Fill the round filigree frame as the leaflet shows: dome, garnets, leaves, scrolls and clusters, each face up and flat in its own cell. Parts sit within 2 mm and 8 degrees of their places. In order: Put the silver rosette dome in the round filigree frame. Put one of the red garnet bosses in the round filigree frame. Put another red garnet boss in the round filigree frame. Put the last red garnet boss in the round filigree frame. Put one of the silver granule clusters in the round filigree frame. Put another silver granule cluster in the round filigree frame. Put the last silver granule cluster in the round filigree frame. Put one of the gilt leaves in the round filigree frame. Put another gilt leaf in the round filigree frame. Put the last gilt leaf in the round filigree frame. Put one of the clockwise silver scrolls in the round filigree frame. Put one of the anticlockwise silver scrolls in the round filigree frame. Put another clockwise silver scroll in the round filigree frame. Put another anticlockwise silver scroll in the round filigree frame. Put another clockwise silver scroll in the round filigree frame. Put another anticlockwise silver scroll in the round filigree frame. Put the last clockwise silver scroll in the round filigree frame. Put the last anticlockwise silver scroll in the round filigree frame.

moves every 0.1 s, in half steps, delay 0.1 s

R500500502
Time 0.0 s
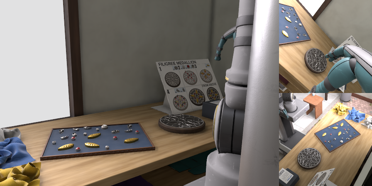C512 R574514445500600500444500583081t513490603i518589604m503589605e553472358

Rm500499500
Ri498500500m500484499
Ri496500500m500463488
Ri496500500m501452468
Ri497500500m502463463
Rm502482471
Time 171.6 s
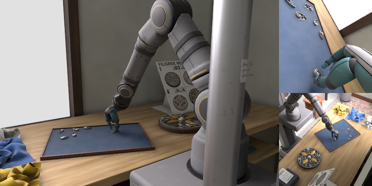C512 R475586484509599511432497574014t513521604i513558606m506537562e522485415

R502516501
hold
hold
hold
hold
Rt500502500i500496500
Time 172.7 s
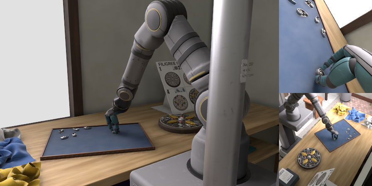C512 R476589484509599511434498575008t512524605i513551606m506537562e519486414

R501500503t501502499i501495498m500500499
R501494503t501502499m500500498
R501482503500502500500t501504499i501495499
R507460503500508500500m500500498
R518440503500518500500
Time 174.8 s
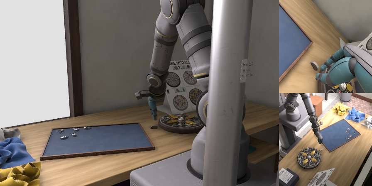C512 R517576490513599504486497599003t513528604i513551605m506537562e528478405

R504508521500514506500
R506512528500520511500
R506514535499526513500
R507520542500530515500
R506526543500532515500
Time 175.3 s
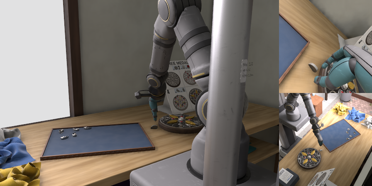C512 R518578494509600503496497600013t513521604i513557605m506537562e526480408

R508538540500528515500
R505546530500522511500
R503550519
R503548510
R501538503
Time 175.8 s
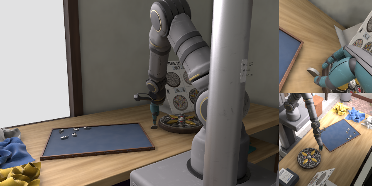C512 R518585500501600502513498599013t513521604i513557605m506537562e521485415

R502526501
R501512498
R501504496
R500498494
R499496491
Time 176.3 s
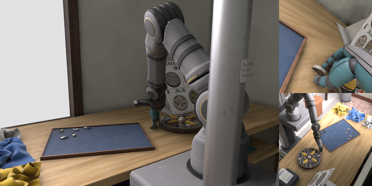C512 R519590500501600502514498599013t513521604i513557605m506537562e518488417

R498496488
R498496488
R498496488
R498496488
R498498488
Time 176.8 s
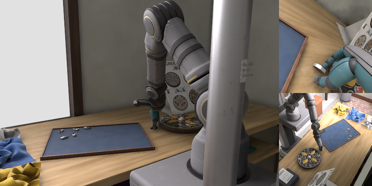C512 R518589498501600502514498599013t513521604i513557605m506537562e518487415

R498498488
R500498494500498500500
R501498498500496500500
R502498501500490500500
R503496503500484500500
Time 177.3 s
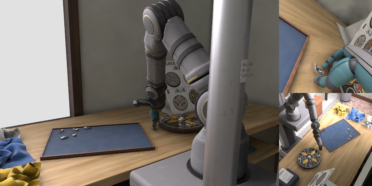C512 R518589496501600502513497599013t513521604i513557605m506537562e517487414

R504494506499476502500
R506494507499470502500
R507492509499470502500
R506494507500474500500
R504494506500482500500
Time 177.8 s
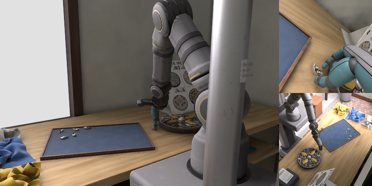C512 R519588497500600502499498600013t513521604i513557605m506537562e525484417

R502496505500488500500
R501496503
R501498503500496500500
hold
R500500500
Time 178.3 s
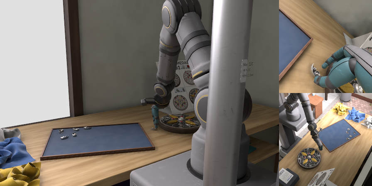C512 R519587498500600502490498599013t513521604i513557605m506537562e530483419

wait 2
R500508500
R500516500500498500500
R500524500500496500500
R500524500
hold
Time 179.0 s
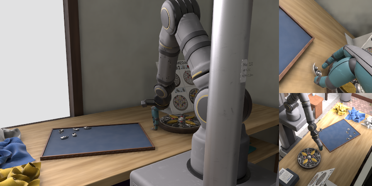C512 R519589498500600502489498599013t513521604i513557605m506537562e529484419

hold
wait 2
Rt500503500i500498500
Rt500505500i500496500
hold
Rt500505500i500496500
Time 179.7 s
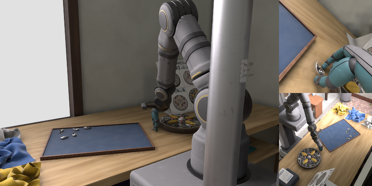C512 R519591498500600502488498599012t513522604i513556605m506537562e528485420

Rt500505500i500496500
Rt500503499i500498499
Rt500503499i500498499m500500498
R501496503t500505499i500498500
R501486503i500498500m500500498
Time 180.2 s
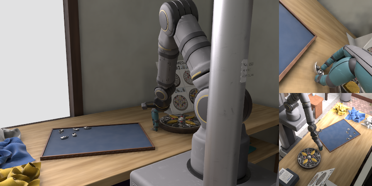C512 R519591498500600502488498599008t513524605i513552605m506537562e528485420

R502466505500502500500m500500498
R508446507500506500500t500503499i500496499
R522430522500512500500i500497499
R542424540500516500500
R563438564500520500500
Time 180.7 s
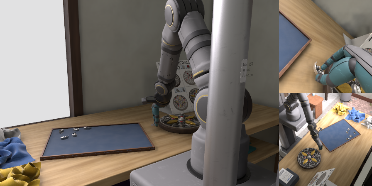C512 R520585499500600502490498600006t512526604i513552605m506537559e532482418

R581456582500522500500
R593476591500522500500
R598490595500522500500
R597500593500522500500
R592508588502520501500
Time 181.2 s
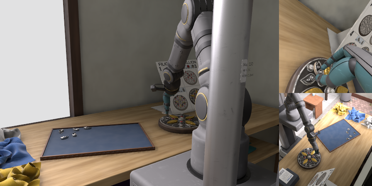C512 R534576513500600502504498600006t512526604i513552605m506537559e544483424

R576518574502518501500
R558526555502514501500
R536530534
R519526518
hold
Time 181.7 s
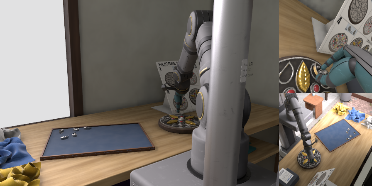C512 R548580526500600502515498599006t512526604i513552605m506537559e549490433

R501508503500502500500
hold
hold
hold
R500502500502502501500t501502500
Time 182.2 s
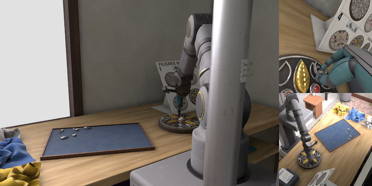C512 R549582527500600502516498599006t512526604i513552605m506537559e549492435

R500504500502504501500
R500508500504508500500
R498512499504512500500
R500516500504510500500
R500516500
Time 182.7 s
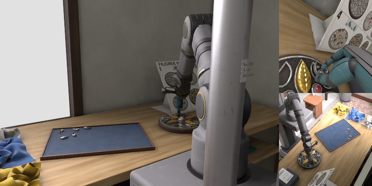C512 R549583527500600504520496598007t513525605i513552605m506537559e546492435

hold
hold
hold
hold
Rt500502500i500499500
Rt500499500i500499500
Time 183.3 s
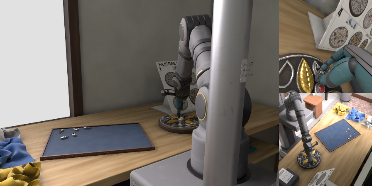C512 R549585527500600505522495597007t513525605i513552605m506537559e544493435

Ri500501500
Rt500498500i500502500
Rt500497500i500503500
Rt500496500i500503500
Rt500495500
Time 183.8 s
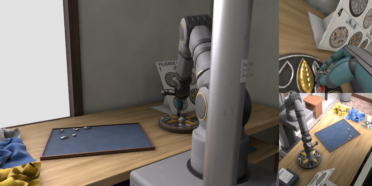C512 R549585527500600505522495597009t513524605i513554605m506537559e544493435

hold
Rt500496500i500501500
hold
R500496500
R500488500
R494474498499502502500
R483458495501504503500
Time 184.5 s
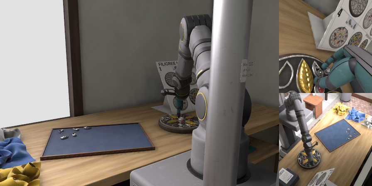C512 R549584527500600505522495597015t513519604i513557605m506537559e544493435

R456452487500508504500t500501500m500500501e485474473
R424456476501512507500t500502500i500501500m500500502
R391470465501514507500
R372484459501516509500m499500502
R360492457503516510500
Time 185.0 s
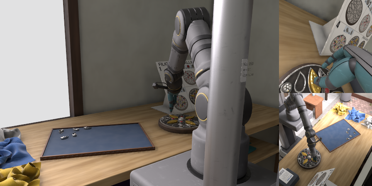C512 R537577523497600506528495596014t513520604i513558605m506537561e540489430

R357496454503516510500
R355498453503516510500m500500501
R355500453503518508500
R355500453503518508500
R353500452503518508500
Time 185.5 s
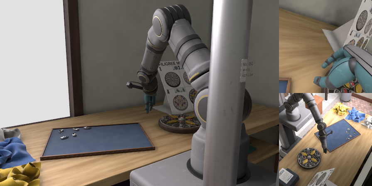C512 R510576515491599508539496592014t513521604i513558605m505536562e524488423

R353498452503516510500
R353500452503516510500
R355500453503516510500e446532478
R355500453503516508500e447538481
R355500453505518509500
